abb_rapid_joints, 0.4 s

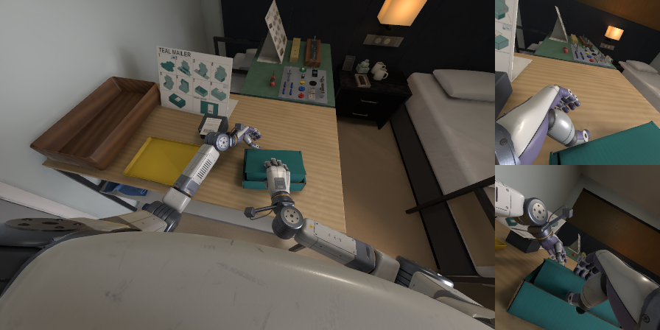R joints 19 30 -74 120 -47 -63 85, 446 4 989, 60 25 -76, 76 11 64, 39, tips 15 19 125, 21 73 125, 4 74 125, -13 74 122, -28 76 109. L joints 18 13 -18 85 42 -44 35, 625 64 949, 11 -76 -64, -99 -15 0, 52, tips 15 -13 125, 21 -80 125, 4 -80 125, -13 -81 122, -27 -83 109. Torso joints 845. Base. Head 11 57. Camera 118 14 1542, 53 11 -84, 20 -98 0
T_ROB_R: MoveAbsJ [18.6,30.2,-73.9,119.7,-46.8,-63.4,85.0], vmax, fine, tool0;
T_ROB_R: g_MoveTo 39.3;
T_ROB_R: Set_thumb [14.8,19.1,124.9];
T_ROB_R: Set_index [20.9,73.3,125.2];
T_ROB_R: Set_middle [4.2,73.7,125.0];
T_ROB_R: Set_ring [-12.5,73.9,121.6];
T_ROB_R: Set_little [-27.7,75.8,109.2];
T_ROB_L: MoveAbsJ [18.1,12.6,-18.4,85.2,42.1,-44.0,34.6], vmax, fine, tool0;
T_ROB_L: g_MoveTo 51.8;
T_ROB_L: Set_thumb [15.1,-13.5,124.8];
T_ROB_L: Set_index [20.6,-80.2,125.2];
T_ROB_L: Set_middle [4.0,-80.4,125.4];
T_ROB_L: Set_ring [-12.8,-80.9,121.9];
T_ROB_L: Set_little [-27.3,-82.7,109.5];
Set_torso [844.6];
Set_base [0.0,0.0,0.0];
Set_head [11.4,57.4];

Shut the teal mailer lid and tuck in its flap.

T_ROB_R: MoveAbsJ [18.9,30.1,-73.7,119.8,-45.4,-63.6,84.2], vmax, fine, tool0;
T_ROB_R: g_MoveTo 39.0;
T_ROB_R: Set_thumb [15.9,21.1,123.5];
T_ROB_R: Set_index [20.9,76.3,125.2];
T_ROB_R: Set_middle [4.1,75.9,125.1];
T_ROB_R: Set_ring [-12.5,77.0,121.6];
T_ROB_R: Set_little [-27.7,78.8,109.2];
T_ROB_L: MoveAbsJ [17.6,12.5,-18.5,85.4,42.0,-43.6,34.3], vmax, fine, tool0;
T_ROB_L: g_MoveTo 57.6;
T_ROB_L: Set_thumb [13.2,-7.2,124.6];
T_ROB_L: Set_index [20.6,-80.3,125.2];
T_ROB_L: Set_middle [4.0,-80.8,125.4];
T_ROB_L: Set_ring [-12.9,-81.4,121.9];
T_ROB_L: Set_little [-28.0,-83.0,109.0];
Set_base [0.0,-0.1,0.0];
